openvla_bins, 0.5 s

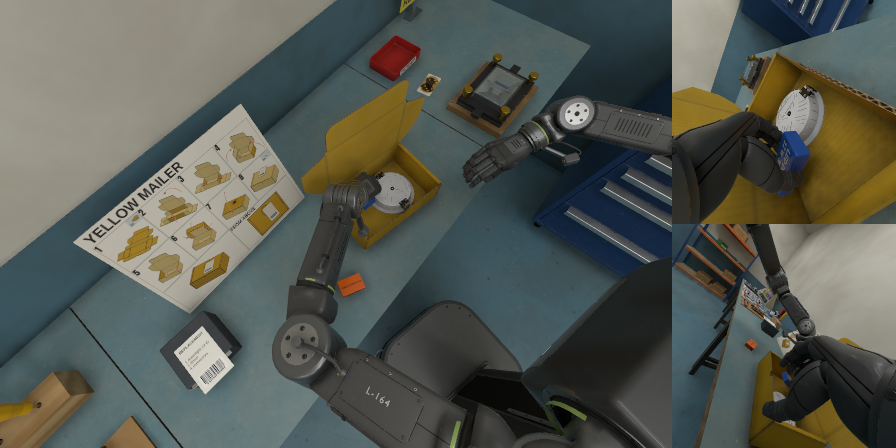R 328 -99 716, -37 52 77, -83 19 -53, 50, tips 12 8 104, 18 70 105, 3 71 105, -10 70 103, -23 73 92. L 70 -70 827, -17 13 98, -78 58 -21, 35, tips 14 -16 104, 17 -64 105, 3 -63 105, -10 -60 102, -23 -59 92. Base. Camera 800, -3 -38 -93

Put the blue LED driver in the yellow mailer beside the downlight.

128 128 128 128 128 128 156 128 128 128 128 128 128 128 128 128 128 128 128 128 128 128 128 136 149 128 128 128 62 126 129 129 128 127 129 128 128 128 128 127 128 128 128 128 128 128 128
